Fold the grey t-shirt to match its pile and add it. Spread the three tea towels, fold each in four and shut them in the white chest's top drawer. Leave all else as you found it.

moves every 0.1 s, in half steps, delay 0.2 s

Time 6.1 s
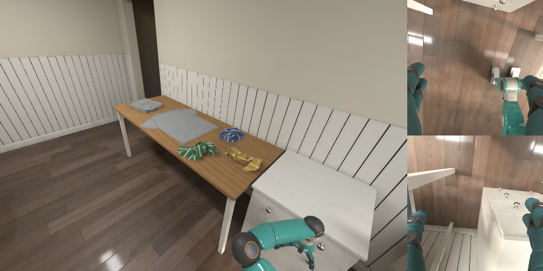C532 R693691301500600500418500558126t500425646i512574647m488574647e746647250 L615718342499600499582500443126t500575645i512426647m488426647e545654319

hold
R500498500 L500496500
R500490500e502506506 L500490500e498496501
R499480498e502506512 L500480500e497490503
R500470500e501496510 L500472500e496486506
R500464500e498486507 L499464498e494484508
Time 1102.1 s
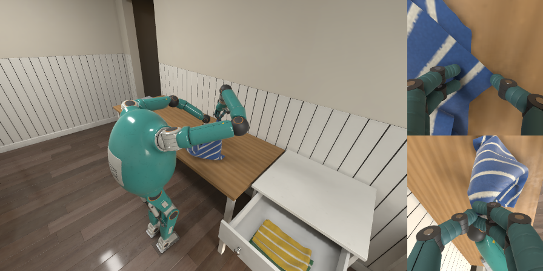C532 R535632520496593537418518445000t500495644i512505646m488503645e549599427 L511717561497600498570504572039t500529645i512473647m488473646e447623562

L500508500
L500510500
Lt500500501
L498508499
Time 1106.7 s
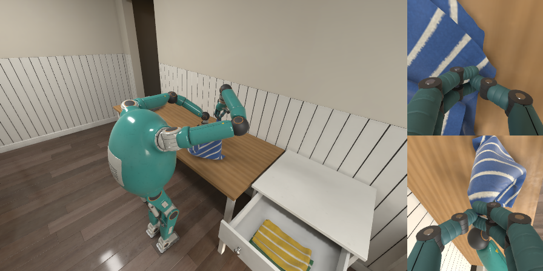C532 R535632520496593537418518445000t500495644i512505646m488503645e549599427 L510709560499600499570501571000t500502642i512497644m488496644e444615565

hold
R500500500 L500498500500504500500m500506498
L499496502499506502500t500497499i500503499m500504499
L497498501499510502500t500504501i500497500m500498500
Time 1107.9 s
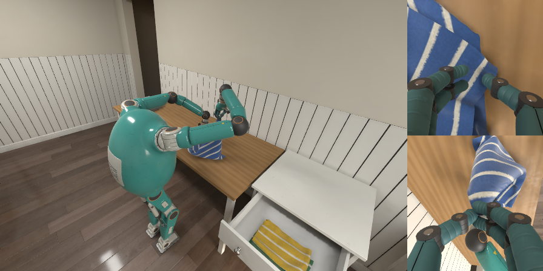C532 R535632520496593537418518445000t500495644i512505646m488503645e549599427 L509708560494600497582507556018t500518645i512483647m488483647e445616565

L495504502499514504500t500504500i500496500m500496500
L496502500499516504500t500508500i500492500m500492500
L496502500499516504500t500503500i500496500m500496500
L496504500499514504500t500507500i500493500m500493500
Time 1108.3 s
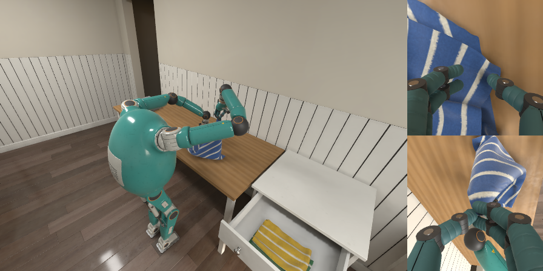C532 R535632520496593537418518445000t500495644i512505646m488503645e549599427 L508709561491600496588510546032t500525645i512476647m488476647e445618564

L497502501499512504500t500503500i500496500m500496500
L498502499499508504500t500505500i500495500m500495500
L498502499499506502500
hold
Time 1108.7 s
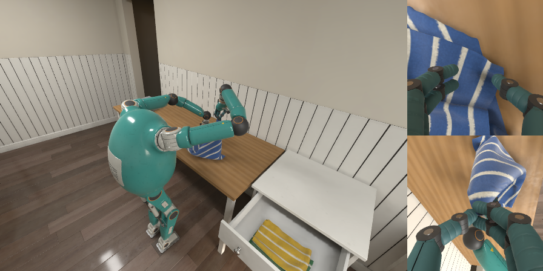C532 R535632520496593537418518445000t500495644i512505646m488503645e549599427 L507709561488599496592513537046t500532646i512469647m488469647e446620563

hold
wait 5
L499502502
hold
hold
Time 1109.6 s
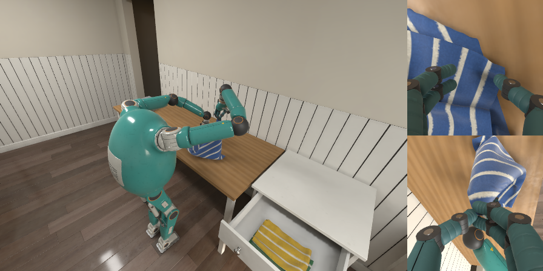C532 R535632520496593537418518445000t500495644i512505646m488503645e549599427 L507709561487599496593513535049t500534646i512467647m488467647e446620563

hold
L501508498
L501516498
L501522498497500501500
L500520500
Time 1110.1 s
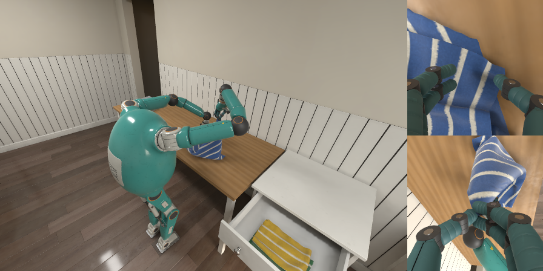C532 R535632520496593537418518445000t500495644i512505646m488503645e549599427 L507711561487599496593513535049t500534646i512467647m488467647e446621563

L500520500
L500518500
L501512498
hold
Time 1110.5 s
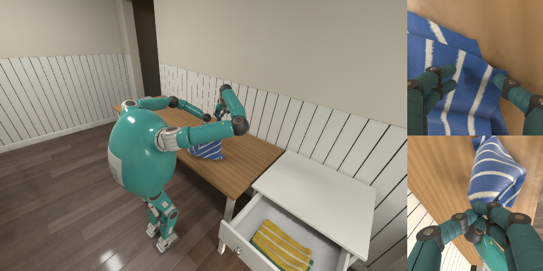C532 R535632520496593537418518445000t500495644i512505646m488503645e549599427 L507715561487599495593514535049t500534646i512467647m488467647e447624562

L500500500
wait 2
L500502500
L500504500
L500504500
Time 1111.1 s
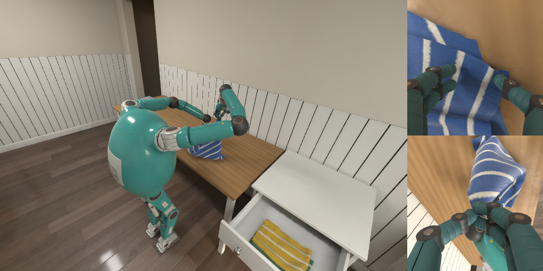C532 R535632520496593537418518445000t500495644i512505646m488503645e549599427 L507716561487599495593514535049t500534646i512467647m488467647e447625562

L500504500
L498506499
hold
hold
L501506503
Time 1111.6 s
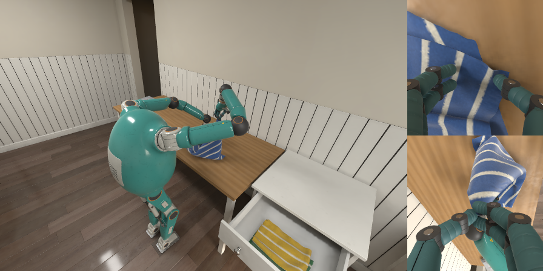C532 R535632520496593537418518445000t500495644i512505646m488503645e549599427 L507716561487599495593514535049t500533645i512467647m488467647e447626562

L504504506t500501500
L507504509
L508504512t500503501
L508504512t500504501
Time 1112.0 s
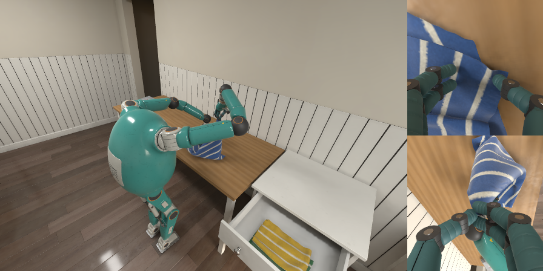C532 R535632520496593537418518445000t500495644i512505646m488503645e549599427 L507717561487599495593514535048t500532645i512467647m488467647e447627561

L508504512
L508506512t500504501
L508506512t500505501
L508506514
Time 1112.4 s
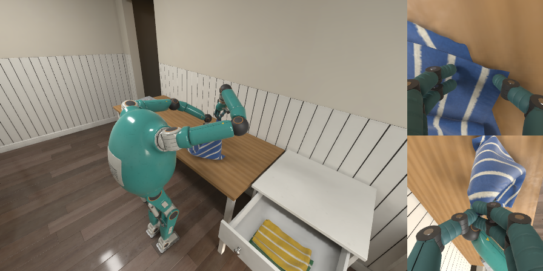C532 R535632520496593537418518445000t500495644i512505646m488503645e549599427 L509716563487599495593514535048t500532645i512467647m488467647e449628560

L508506514
L508506512t500506501
L506506511
L506506511
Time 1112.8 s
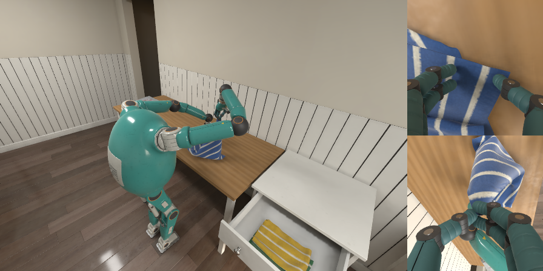C532 R535632520496593537418518445000t500495644i512505646m488503645e549599427 L511716566488599495593514535048t500532645i512467647m488467647e450631557

L508506512
L508506512t500506502
L506506511
L503506508
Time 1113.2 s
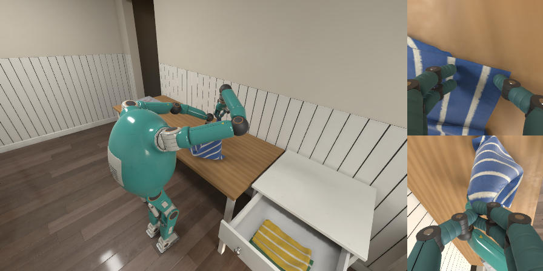C532 R535632520496593537418518445000t500495644i512505646m488503645e549599427 L514716569488599495593513535049t500534645i512467647m488467647e453635551

Lt500505501
L497508501
hold
hold
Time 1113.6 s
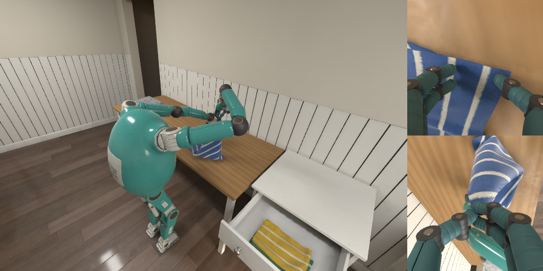C532 R535632520496593537418518445000t500495644i512505646m488503645e549599427 L515716570488599495593513535050t500534646i512467647m488467647e455638547

hold
L498508499502496501500t500505500
L499508497503492499500t500504500i500501500m500501500
L497510497503488497500
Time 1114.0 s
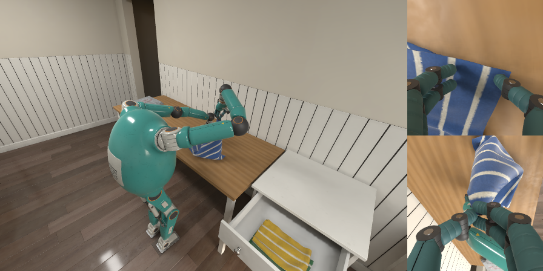C532 R535632520496593537418518445000t500495644i512505646m488503645e549599427 L515716570488599495593513536049t500534646i512467647m488467647e455638547

L498510495504484495500t500502501
L498510495503482493500t500497500i500503499m500503499
L498510495503482493500t500499501i500501500m500501500
L498510495501486496500t500497500i500503500m500503500
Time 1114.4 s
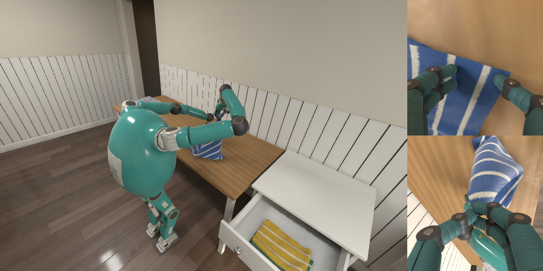C532 R535632520496593537418518445000t500495644i512505646m488503645e549599427 L516717569493600498589507545048t500533645i512468647m488468647e451632556

L497508497501490498500t500500501i500500501m500499500
hold
L496508499i500499500m500499500
hold
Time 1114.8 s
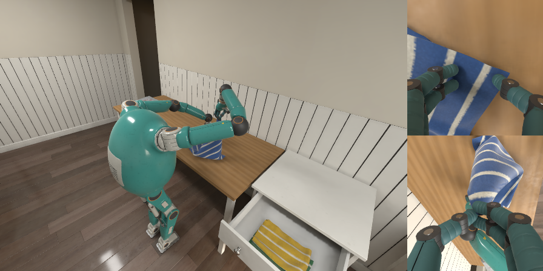C532 R535632520496593537418518445000t500495644i512505646m488503645e549599427 L516717569498600499585502553045t500532646i512470647m488470646e449630559

hold
Li500499500
Lt500501500
Li500499500
hold
Li500498500
L496510499
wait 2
Lt500498500i500501500m500502500
Lt500492498i500506499m500506499
Lt500487497i500509498m500509498
L496508499t500487497i500510498m500510498
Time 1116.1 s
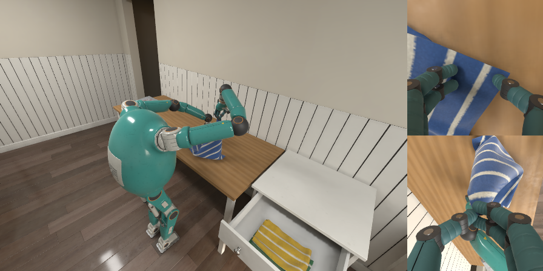C532 R535632520496593537418518445000t500495644i512505646m488503645e549599427 L516718569498600499585502553043t500530645i512470646m488471646e449630559

Lt500490498i500509499m500509499
L498506499
L500506500t500499501
L500508500t500501502i500501501m500501501
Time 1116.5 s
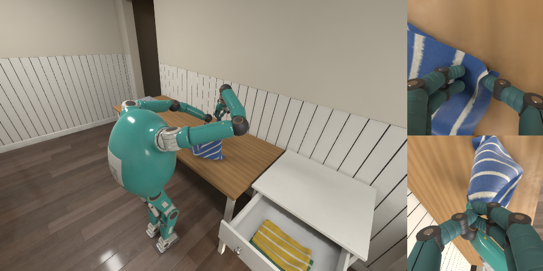C532 R535632520496593537418518445000t500495644i512505646m488503645e549599427 L515718569497600499585503553019t500517642i512481644m488481644e449630558

Lt500503502i500499501m500500501
L498510499m500499501
Lt500503502i500499501m500499501
Lt500504502
Li500498501m500498501
Lt500506502i500496501m500497501
L498510499t500508502i500495501m500495501
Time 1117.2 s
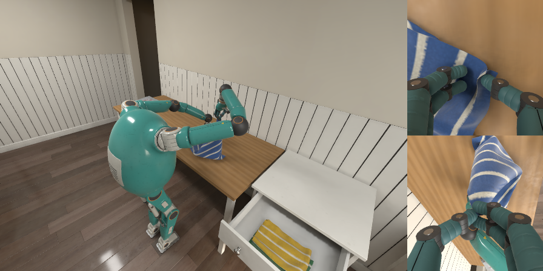C532 R535632520496593537418518445000t500495644i512505646m488503645e549599427 L516718569497600499585503553018t500517643i512481645m488481645e449630558

Lt500509502i500494501
L498508499t500509503i500494502m500494502
Lt500509503m500495502
Lt500502501i500499501m500499501
Lt500496499i500504499m500503499
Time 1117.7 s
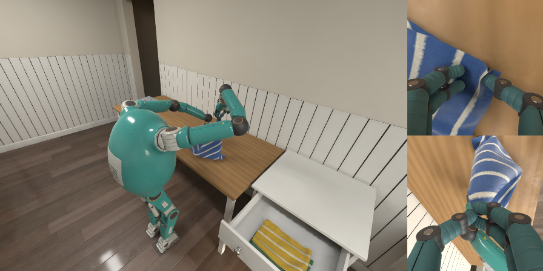C532 R535632520496593537418518445000t500495644i512505646m488503645e549599427 L516718569497600499585503553028t500522645i512477646m488477646e449630558

Lt500492498i500507498m500507498
Lt500492498i500507498
Lt500492498i500507499m500507499
Lt500493498i500506499m500506499
Li500505499m500506499
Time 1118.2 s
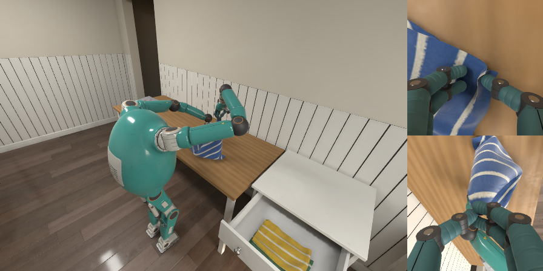C532 R535632520496593537418518445000t500495644i512505646m488503645e549599427 L516718569497600499585503553015t500515643i512483644m488483644e449630558

Lt500495499i500505499m500505499
L500508500i500504500m500504500
Lt500499501i500502501m500502501
L498508499t500502502i500500502m500499502
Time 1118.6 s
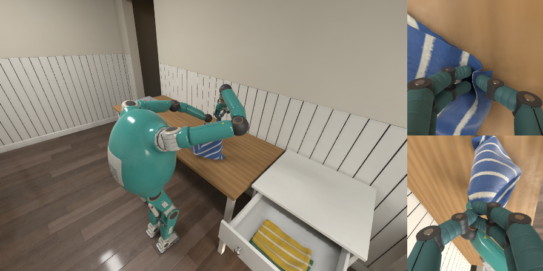C532 R535632520496593537418518445000t500495644i512505646m488503645e549599427 L516718569497600499585503553004t500509641i512487644m488488643e449630558

L498510499t500503502
Lt500502501
Lt500502501i500499501
Lt500499500i500501500m500501500
Lt500495498i500505499m500504499
L498510499t500494498
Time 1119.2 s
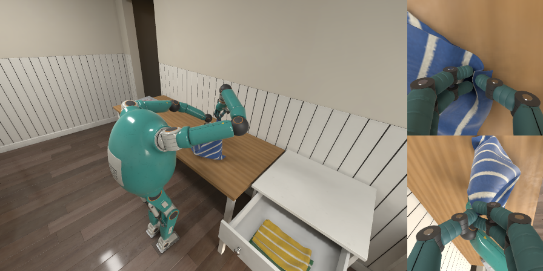C532 R535632520496593537418518445000t500495644i512505646m488503645e549599427 L516718569497600499585503553000t500508642i512490644m488491644e449630558

L498508499t500494498i500505499m500504499
Li500505499
Lt500494498m500503499
hold
Li500505499
Lt500494498
Lm500504500
Li500506498m500504499
Lt500494497
Lt500493497
L498504499m500504499
R500498500 L496494499500498500500
R500496500 L496480499500496500500
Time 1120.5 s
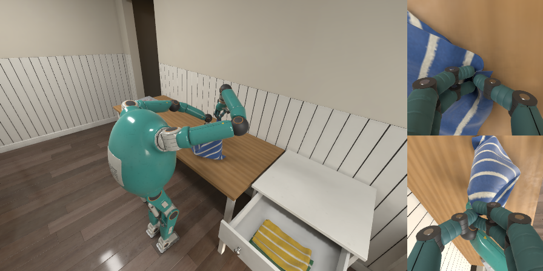C532 R535632520496593537418518445000t500495644i512505646m488503645e549599427 L516718569497600499585503553000t500507643i512491644m488493644e449630558

R501494498 L496464500500494500500i500505499
R501496498501500498500 L494454498501494498500m500505498
R501498498 L492450499501492498500
R501500498 L489450500500490500500t500493497i500505498
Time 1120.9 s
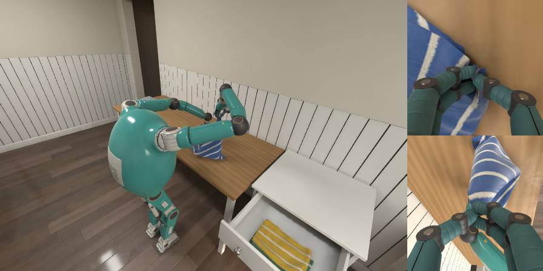C532 R535631520496593537419519445000t500495644i512505646m488503645e549598427 L515712569498600499583502556000t500506643i512493644m488493644e447623562

R503498497 L489450502500490500500
R503498497499502502500 L486452503501490498500
R501496496 L481452504501490498500
R501496496 L479452505501488498500i500506498
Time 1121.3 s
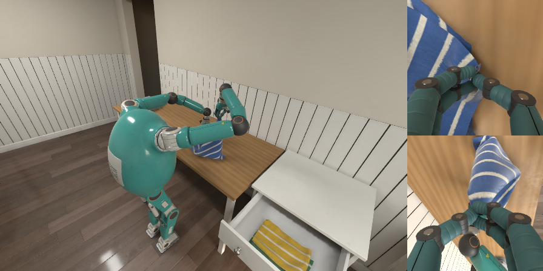C532 R535630519497593537419519445000t500495644i512505646m488503645e549598426 L513703569499600500579501561000t500505643i512493645m488493644e444616565

R502494494498502499500 L477452508501488498500
R502494494 L477452508501490498500
R504494495 L475452510501490498500m500506498
R504492495 L473454509501488498500
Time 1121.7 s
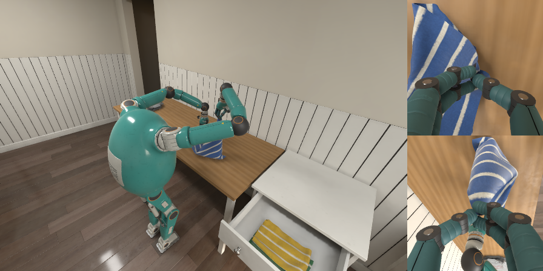C532 R536629518497593537418519446000t500495644i512505646m488503645e549598426 L508691570501600501573499568000t500505643i512493645m488493645e437604570

R503492493500502500500 L473454509503488499500t500493497
R503494493 L473454509503488499500
R504494495498502499500 L473454509501490498500
R504494495 L473456509501490498500t500492497
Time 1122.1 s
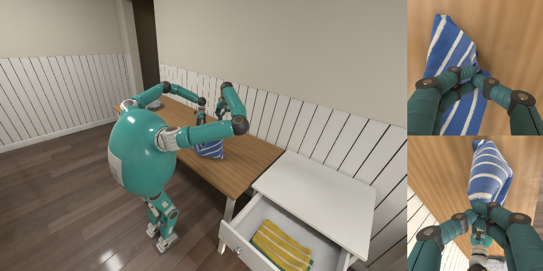C532 R536627517497593537417518447000t500495644i512505646m488503645e548597425 L503682572502600503568496573000t500506643i512493645m488493645e431598572

R502494494 L473454509501492498500
R503492493500502500500 L473456509501494498500e467464502
R503492493 L474456507501494498500t500492496i500507497m500507497
R503492493500502500500 L473456509503494499500
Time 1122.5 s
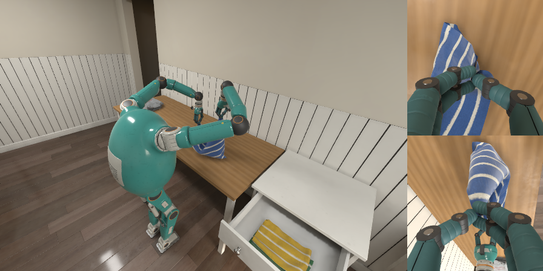C532 R537626516498593536417518448000t500495644i512505646m488503645e548596424 L496670575504600504562494578000t500505643i512493645m488493645e422588574

R502494494498502499500 L471456508503494499500
R502492494498502499500 L470456510501494498500
R503492493499502502500 L470456510501494498500
R504492491499502502500 L469458509501494498500
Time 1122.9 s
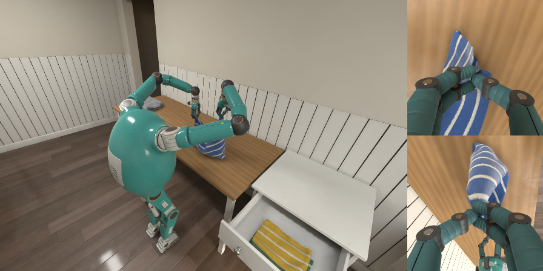C532 R538624514499594535416518449000t500495644i512505646m488503645e548596423 L490661576506600506558492581000t500505643i512493645m488493645e414582574

R505492491500502500500 L469456509503494497500
R505492493498502499500 L469458509503494497500
R503492493498502499500 L469458509501494498500
R503494493500502500500 L469458509501492498500
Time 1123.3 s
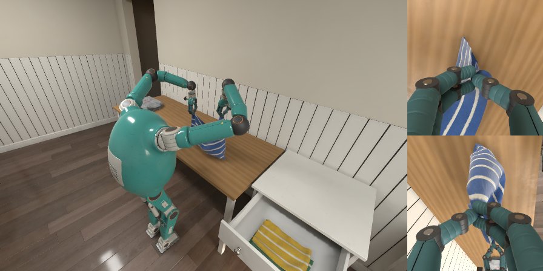C532 R539622512499594535415518450000t500494644i512505646m488503645e548595422 L484651579508599508554489583000t500505643i512493645m488493645e405577575

R504492491500502500500 L469458509501494498500
R504492491498502499500 L469458509503494499500
R503492493498502499500 L467458509503494499500
R504494491498504499500 L469460509501494496500
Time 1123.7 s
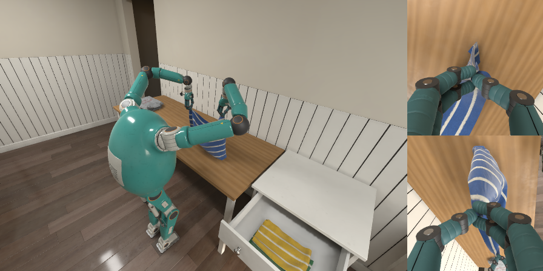C532 R539621511499594535415518451000t500494644i512505646m488503645e547595421 L478643580509599509550488586000t500505643i512493645m488493645e398574574

R504494491 L468460511501496496500e462484492
R504492491498502499500 L466458510503496497500
R502492490498502499500 L465458508503496499500
R502494490498504499500 L467460509501496498500
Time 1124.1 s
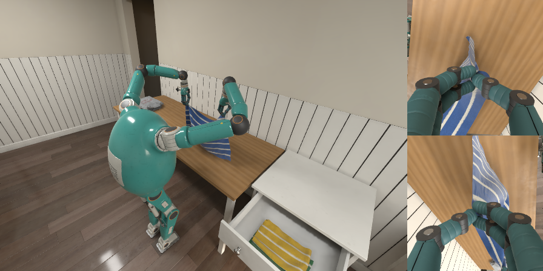C532 R540619509501594534414517453000t500494644i512505646m488503645e547594420 L471634583511599511546485587000t500505643i512493645m488493645e390571573

R504494491498504499500 L467460509501496496500
R504492491 L467462509501494496500
R502494490498502499500 L469466507503494499500
R503494493 L474472507503496499500
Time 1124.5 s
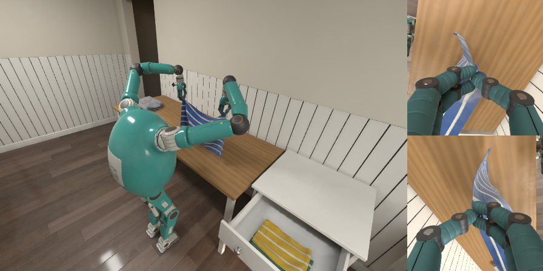C532 R541618506502595532413517455000t500494644i512505646m488503645e547593419 L463624585513598513542482589000t500505643i512493645m488493645e379569572

R502496494497502501500 L481478505
R501498496 L488484504
hold
hold
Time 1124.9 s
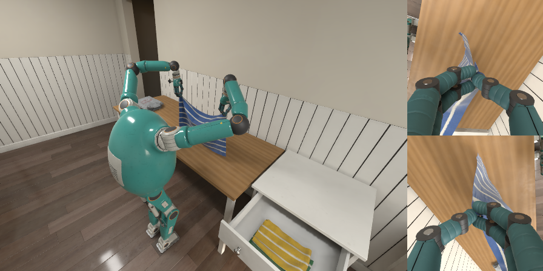C532 R541616505502595531412516456000t500494644i512505646m488503645e546592419 L458618586514598515540481590000t500505643i512493645m488493645e375569571

L500500500
hold
L500500500501500498500
hold
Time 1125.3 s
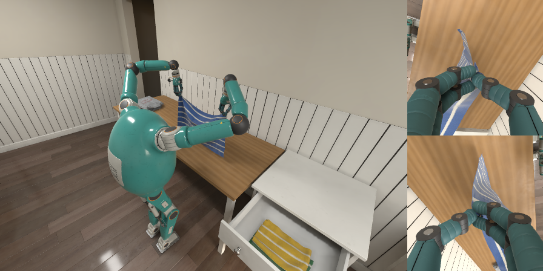C532 R541616505502595531412516456000t500494644i512505646m488503645e546592418 L457618586513598515540481590000t500505643i512493645m488493645e375569571

R500502500
R502504501
hold
hold
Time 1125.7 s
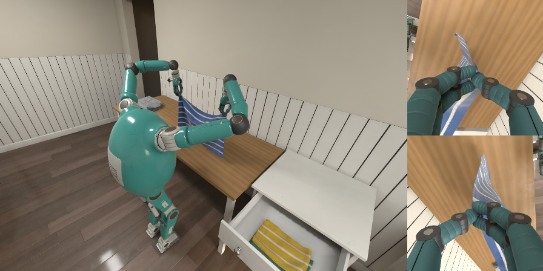C532 R541617505502595531412516456000t500494644i512505646m488503645e546593418 L457618586514598515540480589000t500505643i512493645m488493645e375569571

hold
hold
hold
hold
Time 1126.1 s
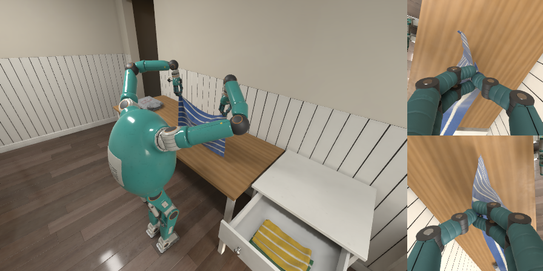C532 R542617505502595531412516456000t500494644i512505646m488503645e546593418 L457618586514598515540480589000t500505643i512493645m488493645e375569571

hold
hold
hold
hold
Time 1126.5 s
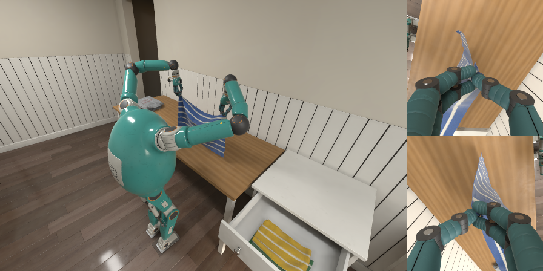C532 R542617505502595531412516456000t500494644i512505646m488503645e546593418 L457618586514598515540480589000t500505643i512493645m488493645e375569571

hold
hold
hold
E508492
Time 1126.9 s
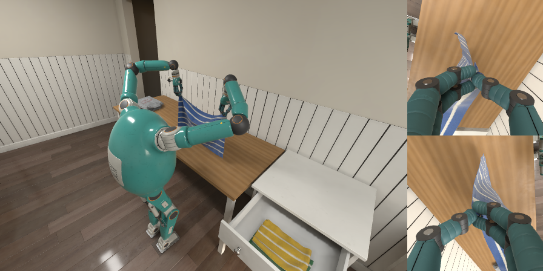C532 R542617505502595531412516456000t500494644i512505646m488503645e546593418 L457618586514598515540480589000t500505643i512493645m488493645e375569571

E531468
E561437
E583414
E586410
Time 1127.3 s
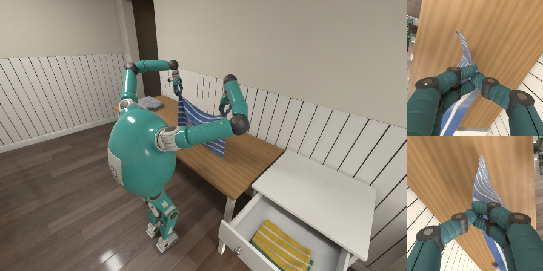C532 R542617505502595531412516456000t500494644i512505646m488503645e546593418 L457618586514598515540480589000t500505643i512493645m488493645e375569571

E567430
hold
hold
hold
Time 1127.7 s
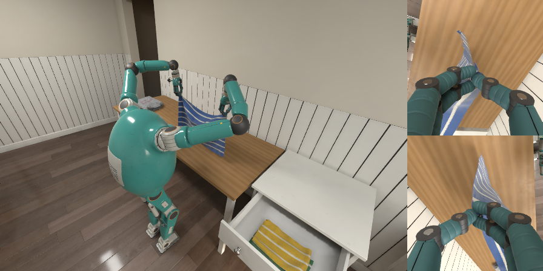C532 R542617505502595531412516456000t500494644i512505646m488503645e546593418 L457618586514598515540480589000t500505643i512493645m488493645e375569571

hold
hold
hold
hold
